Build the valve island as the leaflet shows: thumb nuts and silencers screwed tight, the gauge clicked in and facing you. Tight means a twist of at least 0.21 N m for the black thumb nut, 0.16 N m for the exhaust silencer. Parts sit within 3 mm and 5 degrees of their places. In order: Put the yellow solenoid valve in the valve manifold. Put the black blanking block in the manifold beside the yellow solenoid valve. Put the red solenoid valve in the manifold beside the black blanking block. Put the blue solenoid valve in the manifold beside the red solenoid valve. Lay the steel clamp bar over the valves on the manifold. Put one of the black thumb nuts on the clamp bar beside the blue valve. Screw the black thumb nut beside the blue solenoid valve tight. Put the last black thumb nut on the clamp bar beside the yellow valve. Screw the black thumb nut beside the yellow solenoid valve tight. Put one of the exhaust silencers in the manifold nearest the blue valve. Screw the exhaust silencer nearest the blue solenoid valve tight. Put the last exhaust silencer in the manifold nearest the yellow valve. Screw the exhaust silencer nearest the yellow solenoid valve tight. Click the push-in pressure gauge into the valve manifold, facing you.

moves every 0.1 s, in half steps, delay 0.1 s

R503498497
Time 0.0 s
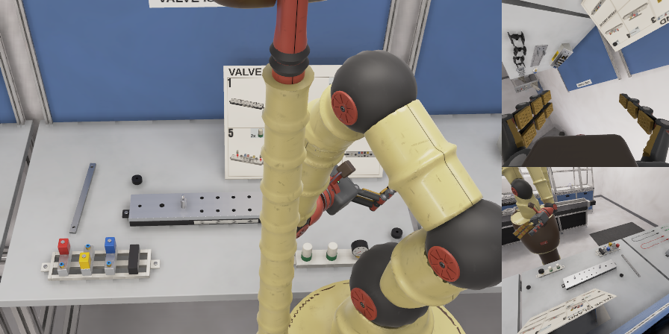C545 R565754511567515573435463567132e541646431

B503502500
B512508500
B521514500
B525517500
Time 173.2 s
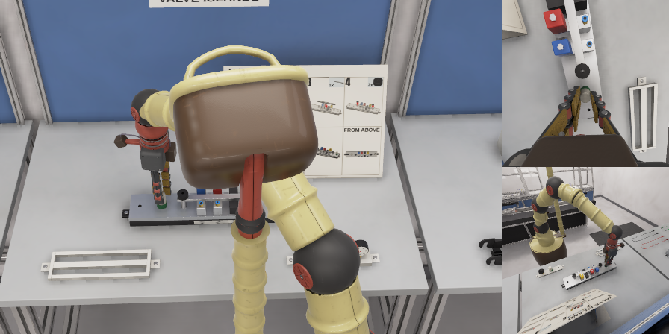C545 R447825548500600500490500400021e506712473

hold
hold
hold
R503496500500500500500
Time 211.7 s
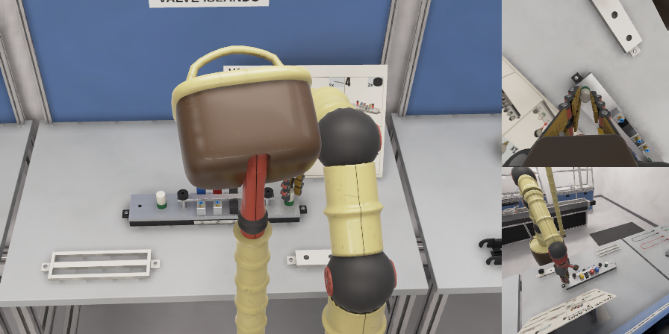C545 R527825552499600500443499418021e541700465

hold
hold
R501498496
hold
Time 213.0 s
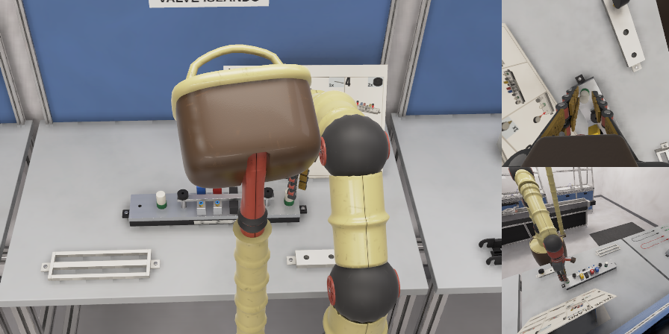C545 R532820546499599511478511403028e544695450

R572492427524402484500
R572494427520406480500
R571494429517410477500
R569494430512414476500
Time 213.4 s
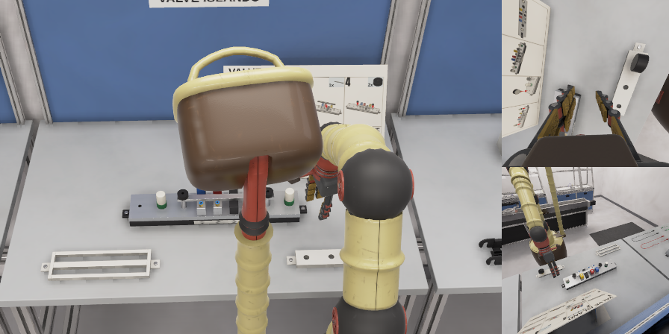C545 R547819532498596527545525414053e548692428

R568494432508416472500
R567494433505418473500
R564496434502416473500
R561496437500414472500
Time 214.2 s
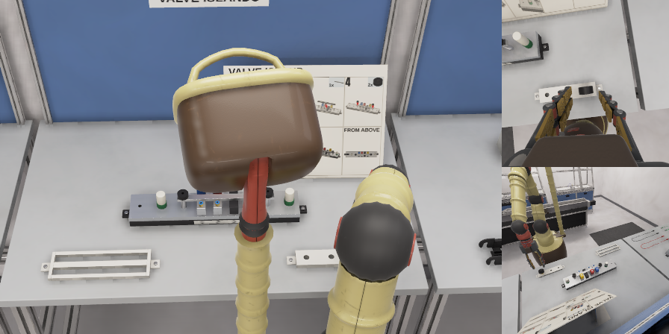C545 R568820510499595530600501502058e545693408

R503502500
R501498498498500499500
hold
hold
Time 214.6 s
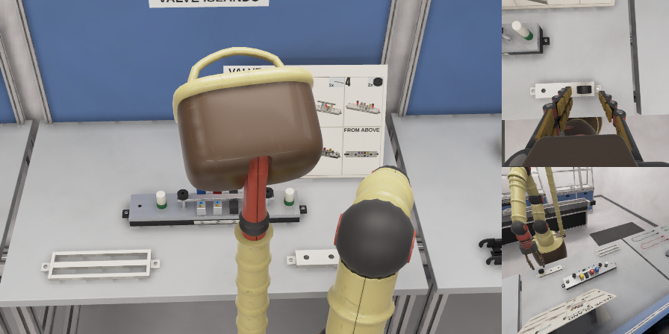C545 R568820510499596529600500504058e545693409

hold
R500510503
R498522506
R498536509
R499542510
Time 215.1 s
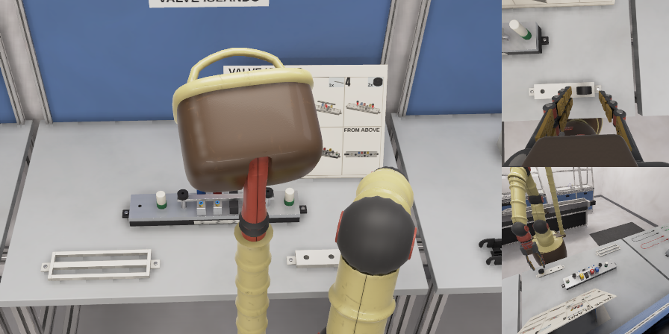C545 R568823511499596529600500504058e546693413

R501538508
R500530506500500500474
R500516503
R499508502
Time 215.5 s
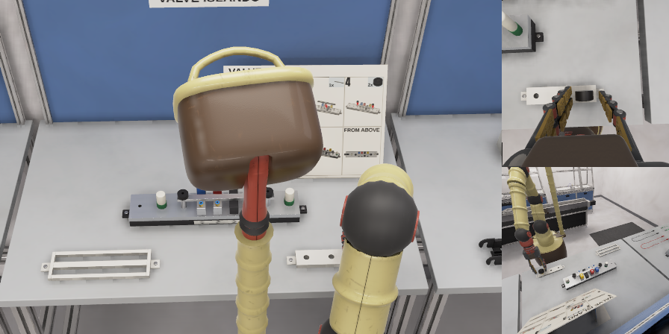C545 R568831513499596528600500504058e548694420

R500502500503500500500
hold
hold
hold
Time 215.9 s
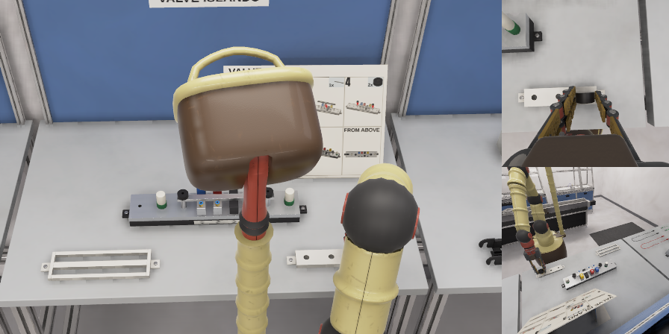C545 R567832513499596529600499504039e548694420

hold
R501488498
R501478498
R498464499
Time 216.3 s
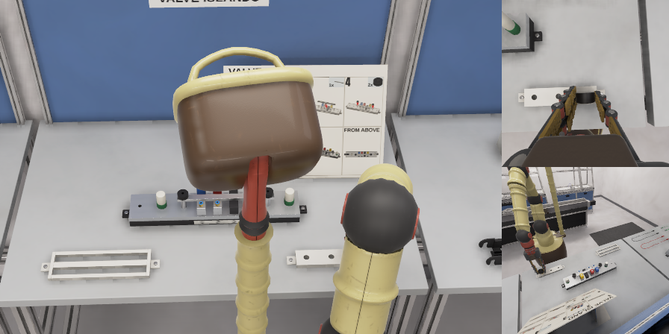C545 R567831513499596529600500504038e548694418

R492456501
R468462507
R440476512502500501500
R408482522
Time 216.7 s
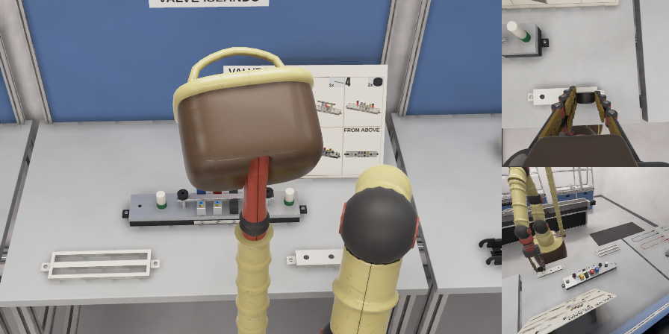C545 R563824514500596529600499504038e547693414

R386480527
R373478529502498504500
R369478531503498505500
R369478531
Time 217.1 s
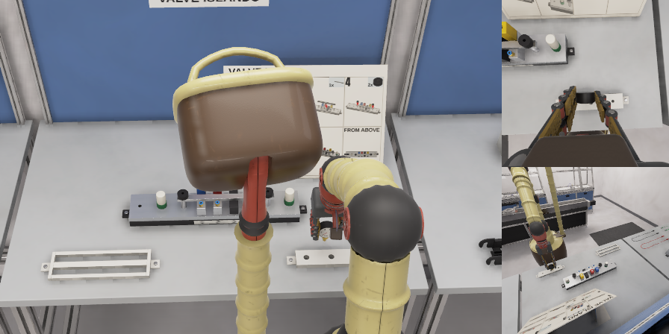C545 R540820520500595530600499504038e549692417

R368478530
R369478528502500504500
R370478529
R370478529
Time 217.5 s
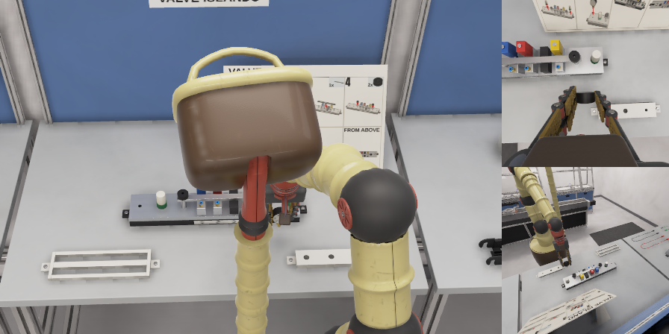C545 R513816527500595532600499504038e546692426

R370478529
R370478529
R370478529
R372478531499498504500
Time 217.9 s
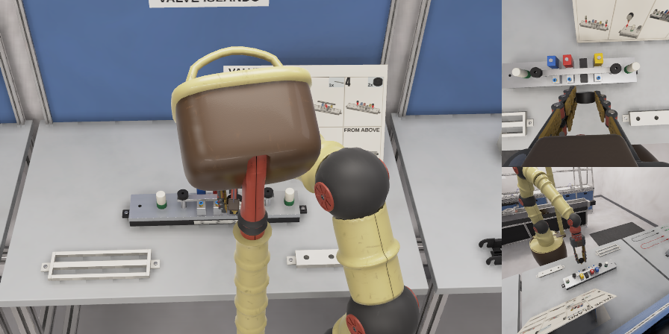C545 R486812534500595532600499504038e536693438

R372478531
R372478531499500502500
R370480529499500502500
R373492529
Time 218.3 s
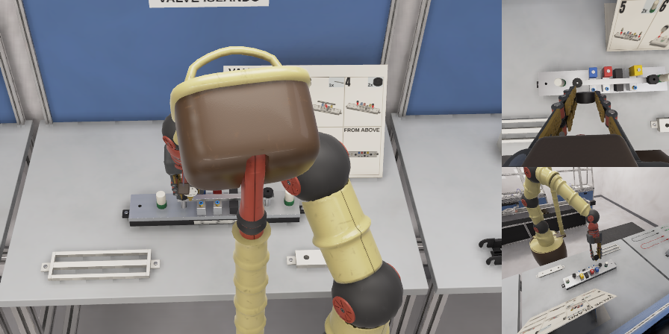C545 R460809540500595531600499504038e521698450

R382506528499498502500
R405530522
R429548516499500502500
R462556507
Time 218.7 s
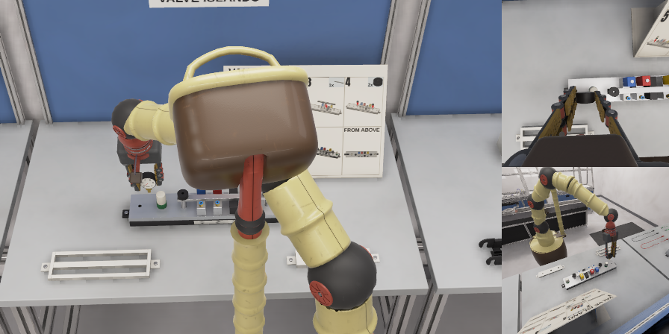C545 R437812546500596529600499504038e506706460

R487550502
R501534498
R504518498
hold
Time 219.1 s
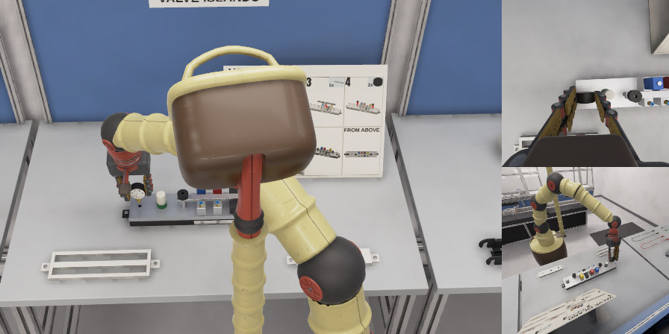C545 R433822547499596529600499504038e503709462

R501500498
hold
hold
hold
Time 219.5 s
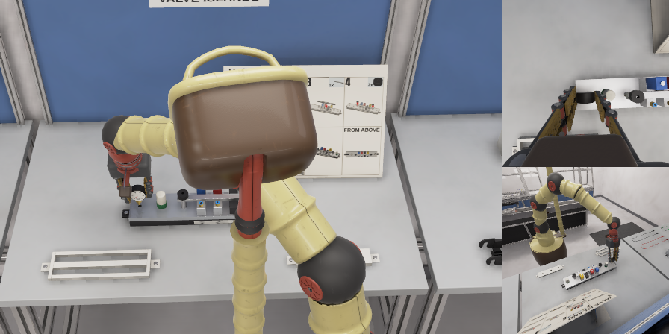C545 R433823547499596529600500504038e503710462

hold
R504494498
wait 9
R501498498500500497500
R500504497500500494500
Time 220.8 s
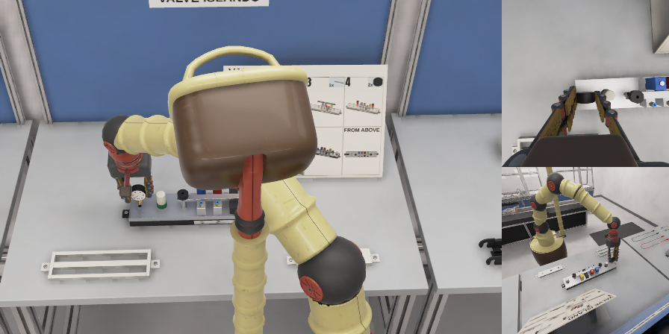C545 R433823547499596529600499504038e503710462

R498508499500500494500
R501508498
R504508498
R504508498
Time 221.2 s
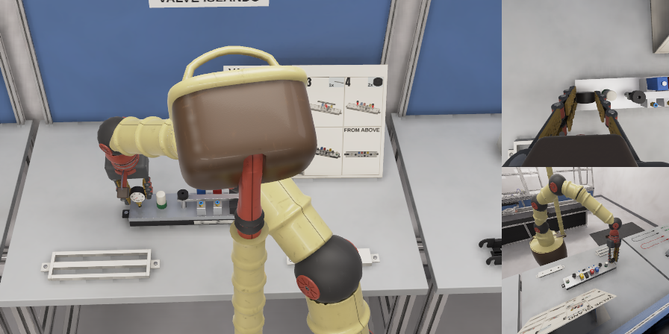C545 R433825547502596528600496504038e501711463

R503508497
R503508497
R503508497
R501508498
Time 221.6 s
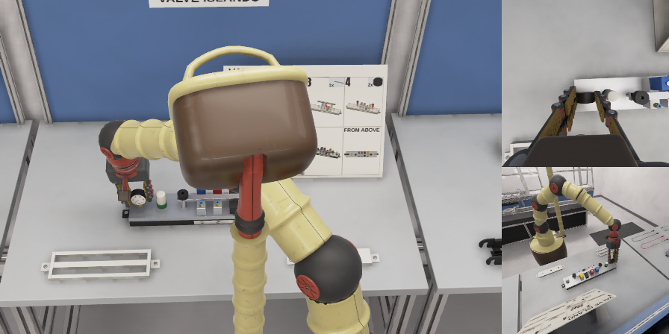C545 R433827547502596529600496504038e500712464

R501510498
R503510497
hold
hold
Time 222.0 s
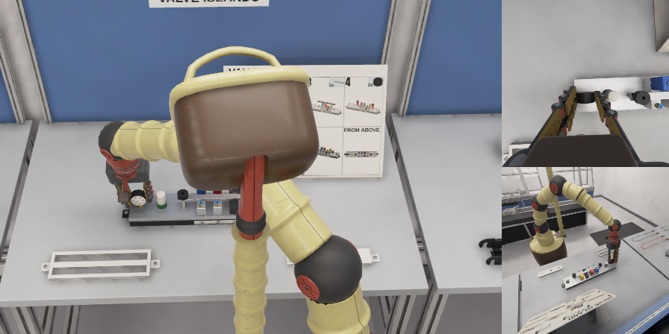C545 R433827547503596529600496504038e500712464

R503500497
R501492498
R501490498
hold
hold
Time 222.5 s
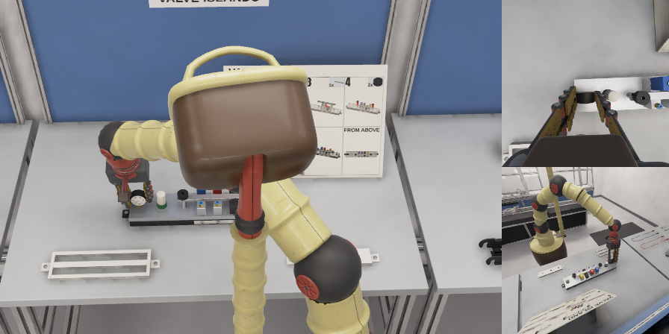C545 R433827547503596529600496504038e500712464

R501492498500498500515
R501494498500498500508
hold
R503496497500500500500
R504500498
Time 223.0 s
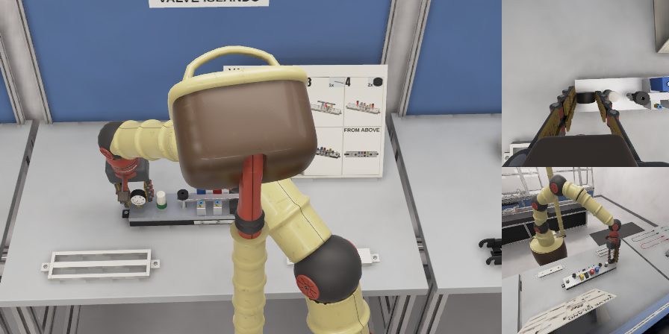C545 R433827547502596529600496504047e500712464

hold
hold
hold
R503496497
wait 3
R501496498500500500485
hold
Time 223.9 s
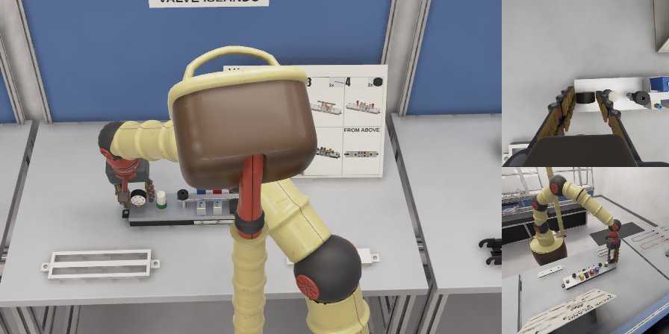C545 R433827547503596529600496504046e500712464

hold
hold
hold
hold
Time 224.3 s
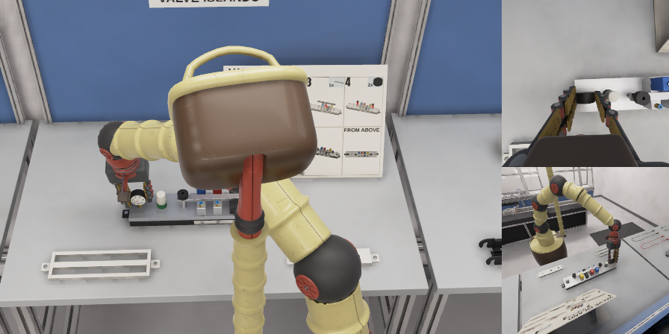C545 R433827547503596529600496504038e500712464

hold
hold
R504496498502500501504
hold
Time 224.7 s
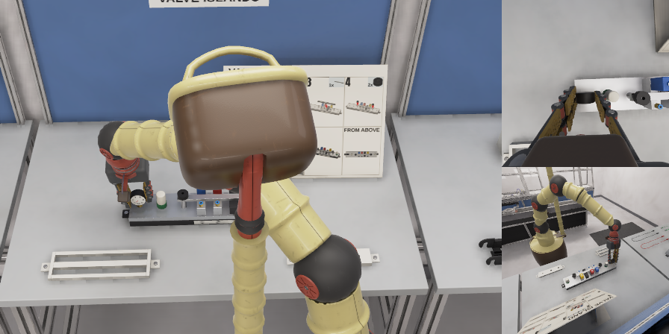C545 R433827547502596529600496504038e500712464

hold
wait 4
R501494498
R501492498
R501490498
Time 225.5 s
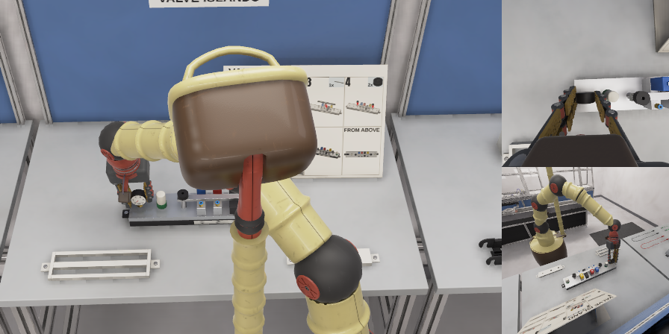C545 R433827547502596529600496504038e500712464

R503486497
R503484497
R503484497
R501484498
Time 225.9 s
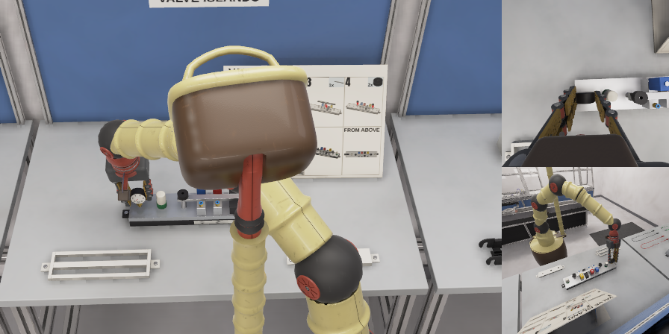C545 R433825547502596529600496504038e501711463

R501486498
hold
R504494498
hold
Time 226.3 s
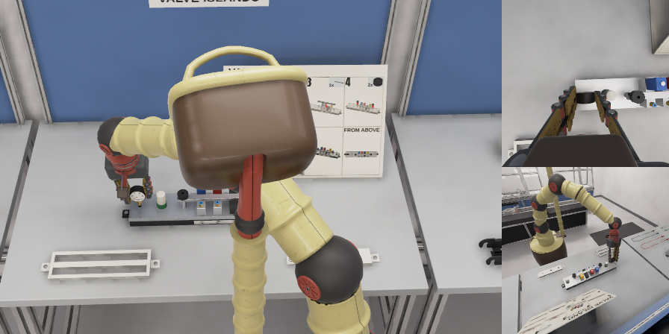C545 R433824547502596529600496504038e501711463

hold
hold
R501496498
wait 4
R503498497499500502500
R503502497
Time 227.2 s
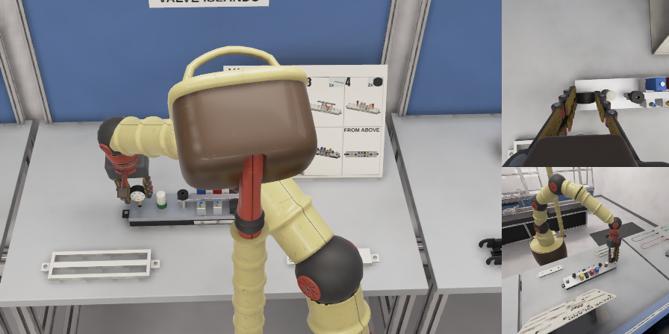C545 R433824547502596529600497504038e501711463

R503504497
R503506497
R501508498
R501510498
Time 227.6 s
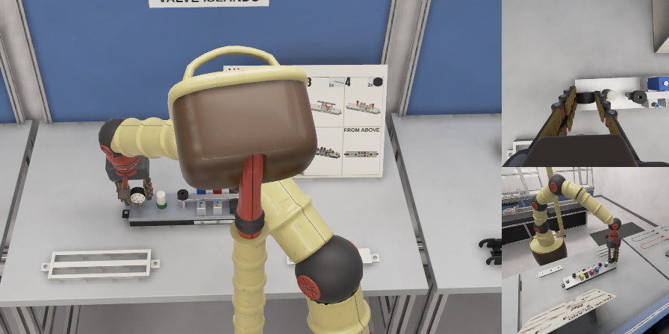C545 R433825547502596529600497504038e501711463

R503510497
R503506497
R503506497
R503510497
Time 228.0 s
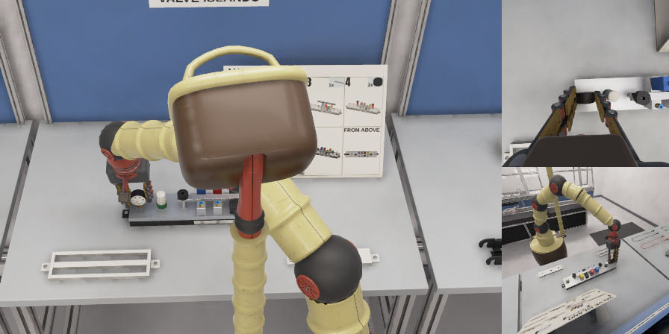C545 R433827547502596529600497504038e500712464

R503514497
R503518497
hold
hold
